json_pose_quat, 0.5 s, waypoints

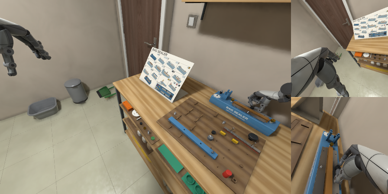R 663 -617 78, 2 0 -100, 97 24 2, 4, tips 17 35 122, 19 64 122, 7 47 73, -11 44 65. L 471 399 414, 0 0 -100, -100 0 0, 104, tips 9 10 133, 25 -112 135, 6 -113 135, -11 -113 131. Base. Camera 137 5 569, 76 5 -65, 6 -100 0
{"right": {"position": [0.663, -0.617, 0.078], "rotation": [0.007, 0.618, 0.786, 0.006], "gripper": 0.004, "thumb": [0.017, 0.035, 0.122], "index": [0.019, 0.064, 0.122], "middle": [0.007, 0.047, 0.073], "ring": [-0.011, 0.044, 0.065]}, "left": {"position": [0.471, 0.399, 0.414], "rotation": [0.000, 0.707, -0.707, -0.001], "gripper": 0.104, "thumb": [0.009, 0.010, 0.133], "index": [0.025, -0.112, 0.135], "middle": [0.006, -0.113, 0.135], "ring": [-0.011, -0.113, 0.131]}, "base": [0.000, 0.000, 0.000]}

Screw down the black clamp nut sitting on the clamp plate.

{"right": {"position": [0.662, -0.615, 0.075], "rotation": [0.011, 0.870, 0.492, 0.007], "gripper": 0.000, "thumb": [0.017, 0.040, 0.121], "index": [0.019, 0.062, 0.122], "middle": [0.007, 0.047, 0.074], "ring": [-0.011, 0.045, 0.065]}, "left": {"position": [0.473, 0.399, 0.414]}}
